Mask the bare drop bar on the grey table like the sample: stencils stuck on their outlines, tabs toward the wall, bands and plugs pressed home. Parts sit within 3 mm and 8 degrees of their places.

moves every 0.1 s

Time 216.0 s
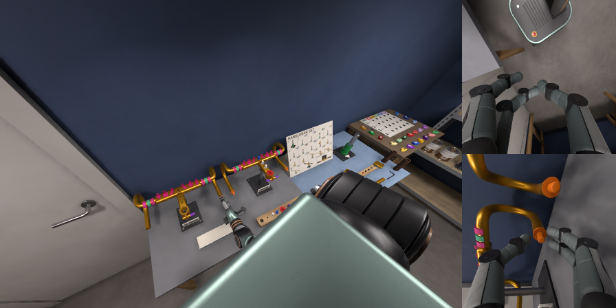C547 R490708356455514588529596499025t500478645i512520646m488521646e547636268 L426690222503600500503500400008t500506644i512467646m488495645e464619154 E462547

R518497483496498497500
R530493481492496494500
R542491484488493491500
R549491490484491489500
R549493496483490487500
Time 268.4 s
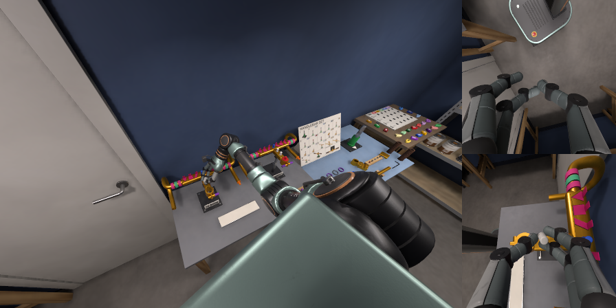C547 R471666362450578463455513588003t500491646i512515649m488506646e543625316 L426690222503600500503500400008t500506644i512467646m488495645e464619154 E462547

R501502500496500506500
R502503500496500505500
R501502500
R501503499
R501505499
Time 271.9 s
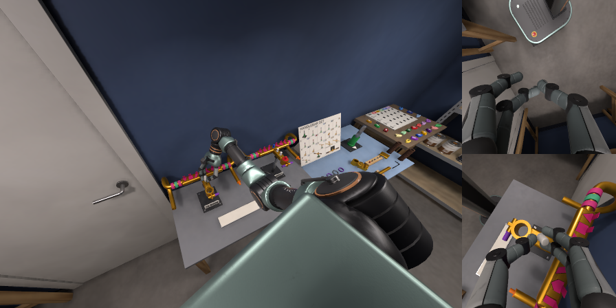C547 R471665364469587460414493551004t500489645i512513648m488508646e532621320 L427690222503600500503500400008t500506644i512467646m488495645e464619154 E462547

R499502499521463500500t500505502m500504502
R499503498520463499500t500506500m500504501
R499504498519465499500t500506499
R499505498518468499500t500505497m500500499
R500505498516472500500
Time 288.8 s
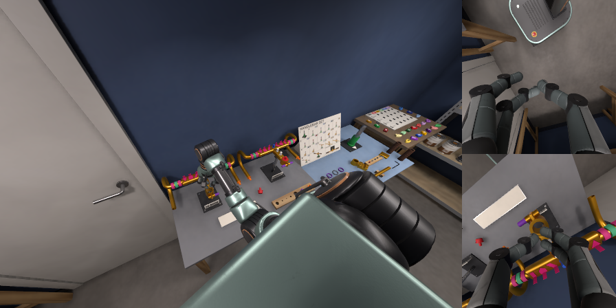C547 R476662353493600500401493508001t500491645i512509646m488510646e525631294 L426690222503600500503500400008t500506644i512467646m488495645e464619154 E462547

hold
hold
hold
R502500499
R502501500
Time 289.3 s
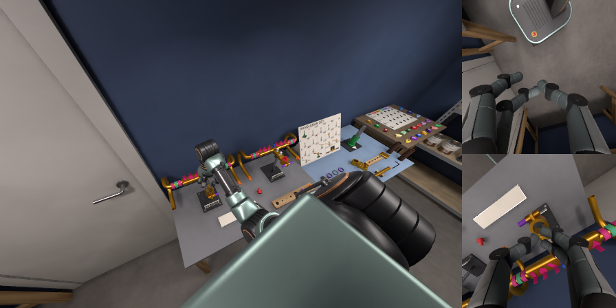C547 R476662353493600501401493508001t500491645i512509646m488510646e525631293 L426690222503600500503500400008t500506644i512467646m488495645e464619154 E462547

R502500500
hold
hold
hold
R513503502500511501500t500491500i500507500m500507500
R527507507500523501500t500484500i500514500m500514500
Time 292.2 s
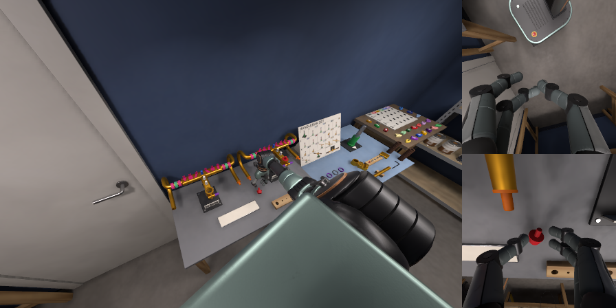C547 R546711383500600492588504547031t500475645i512524647m488523646e566621317 L426690222503600500503500400008t500506644i512467646m488495645e464619154 E462547

R499499499
R498498499
hold
hold
hold
R500506497505499500500
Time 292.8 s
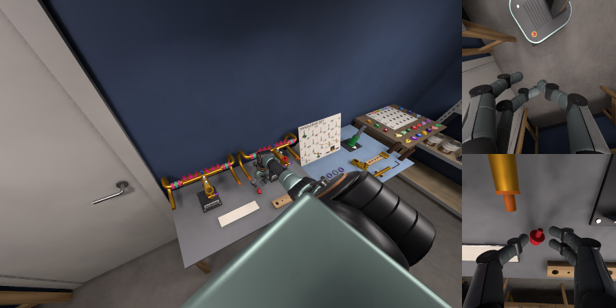C547 R545711383500600492588504548031t500475645i512524647m488523646e565621317 L426690222503600500503500400008t500506644i512467646m488495645e464619154 E462547

R500512495508498500500
R500516494507499500500
R500515497505499501500
R500513498
R500509499501500500500
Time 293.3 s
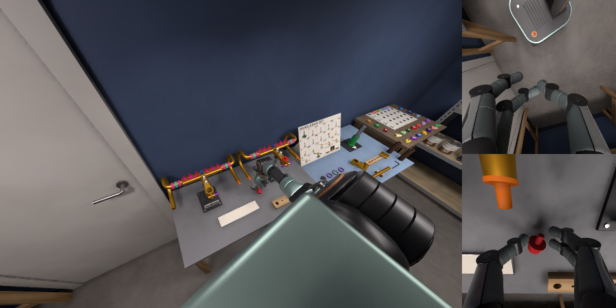C547 R545718382500600502587499550031t500475645i512524647m488523646e566624313 L426690222503600500503500400008t500506644i512467646m488495645e464619155 E462547

hold
R500500500
hold
hold
hold
Rt500506501i500508500m500495501
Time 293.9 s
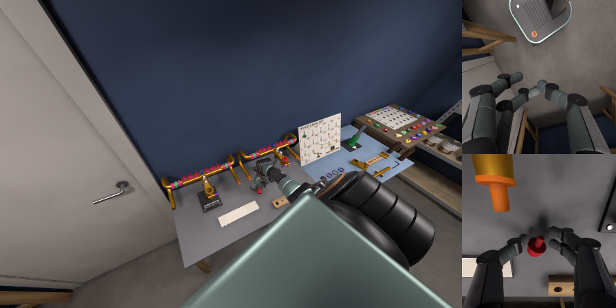C547 R545719383500600502587499549031t500475645i512524647m488523646e565624313 L426690222503600500503500400008t500506644i512467646m488495645e464619154 E462547

hold
Rt500507501i500508500
Rt500508500i500506500m500495501
Rt500508499m500494500
Rt500506499i500502500m500493500
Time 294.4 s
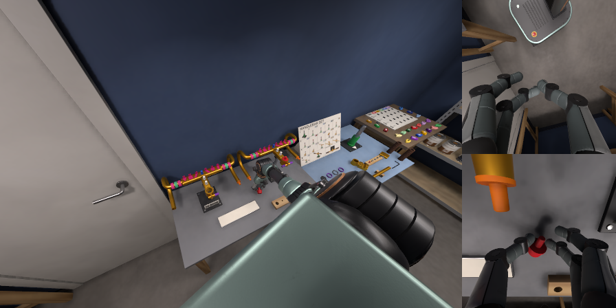C547 R545719383500600502587499549022t500486646i512534647m488517648e565624313 L426690222503600500503500400008t500506644i512467646m488495645e464619154 E462547

Rm500493499
hold
Rm500495499
Rt500502500m500494498
Rt500503499m500492497
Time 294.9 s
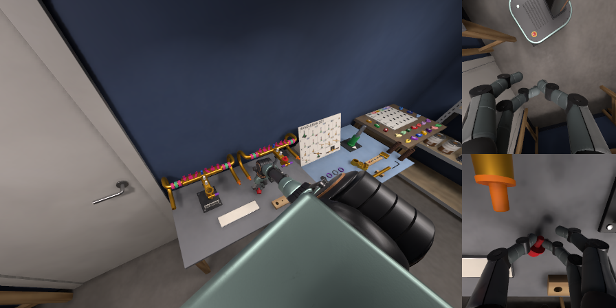C547 R545719383500600502587499549017t500488646i512534647m488511647e565624313 L426690222503600500503500400008t500506644i512467646m488495645e464619154 E462547

Rt500505499m500492496
Rt500506498m500492496
R500495499t500507497m500492496
R500490498
R500487499
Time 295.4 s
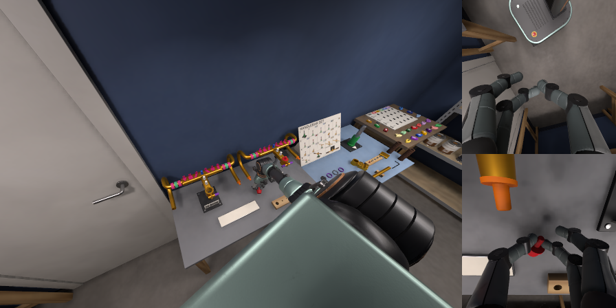C547 R545718382500600502587499549016t500489646i512534647m488511647e566624313 L426690222503600500503500400008t500506644i512467646m488495645e464619154 E462547

R499485499501499501500
R494473497503495504500
R485460493506490508500
R475452489509483513500
R467454484512478518500
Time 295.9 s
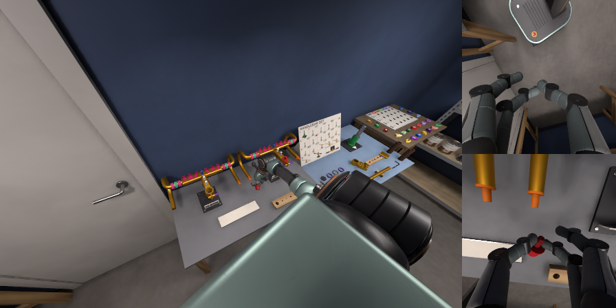C547 R539702380489599509579503561016t500489645i512534647m488511647e580621307 L426690222503600500503500400008t500506644i512467646m488495645e464619154 E462547

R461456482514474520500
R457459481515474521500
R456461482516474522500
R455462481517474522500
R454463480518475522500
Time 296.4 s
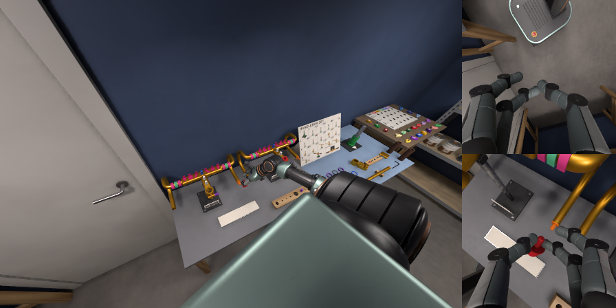C547 R517681372448583520542504591016t500489645i512534647m488511647e597611301 L426690222503600500503500400008t500506644i512467646m488495645e464619154 E462547

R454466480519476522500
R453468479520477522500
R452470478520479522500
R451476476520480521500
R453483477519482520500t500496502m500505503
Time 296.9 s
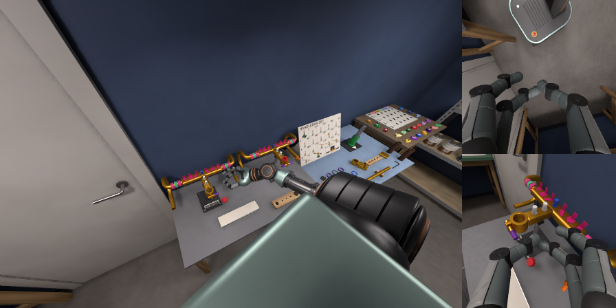C547 R492665361415550517507480598008t500494644i512534647m488504644e594617294 L426690222503600500503500400008t500506644i512467646m488495645e464619155 E462547

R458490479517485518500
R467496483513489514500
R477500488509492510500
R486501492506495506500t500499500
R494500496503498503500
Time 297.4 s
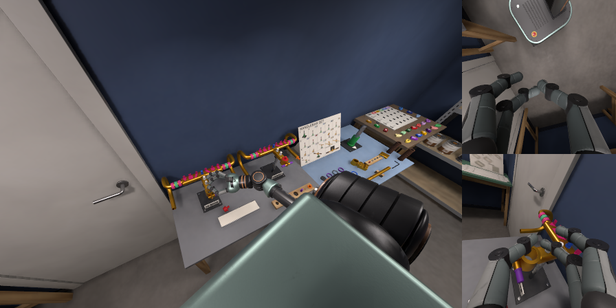C547 R476662353404527508497460592014t500490646i512534647m488509647e580628287 L426690222503600500503500400008t500506644i512467646m488495645e464619155 E462547

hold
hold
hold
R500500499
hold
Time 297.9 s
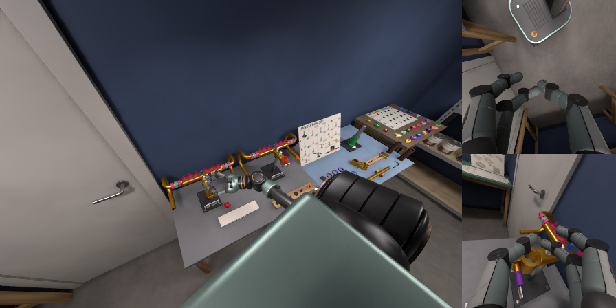C547 R476662353404526508497459591015t500489645i512534647m488509647e579628287 L426690222503600500503500400008t500506644i512467646m488495645e464619155 E462547

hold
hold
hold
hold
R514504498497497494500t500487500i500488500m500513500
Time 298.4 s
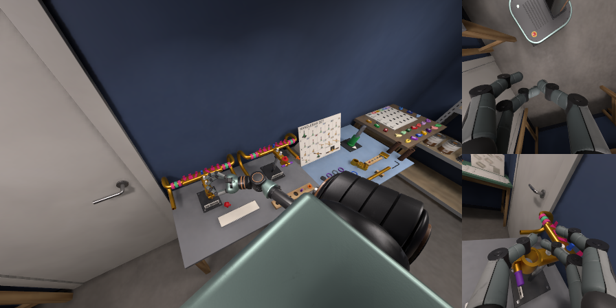C547 R476662353404526508497460591015t500489645i512534647m488509647e579628287 L426690222503600500503500400008t500506644i512467646m488495645e464619155 E462547

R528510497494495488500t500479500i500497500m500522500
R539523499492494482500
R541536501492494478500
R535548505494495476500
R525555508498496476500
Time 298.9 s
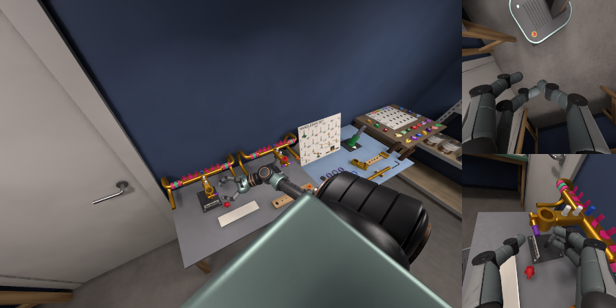C547 R493677353416554495478475594044t500469646i512531647m488530647e586622294 L426690222502600500503500400008t500506644i512467646m488495645e463619154 E462547

R515560508500497476500
R508558506502497477500
R505551504502497480500
R504541502502497484500
R504528502502498489500
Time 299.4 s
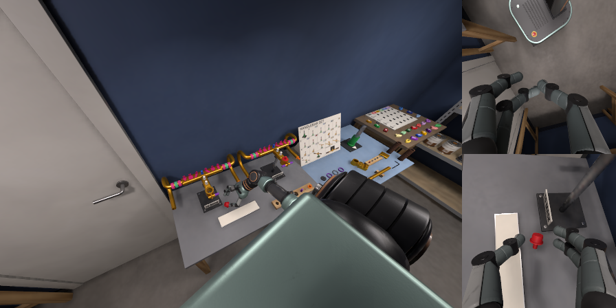C547 R499706356441580492465484592045t500468645i512531647m488531647e570630296 L426690222503600500503500400008t500506644i512467646m488495645e464619154 E462547

R503518501501499493500
R502508500501500496500
R500502499
hold
hold
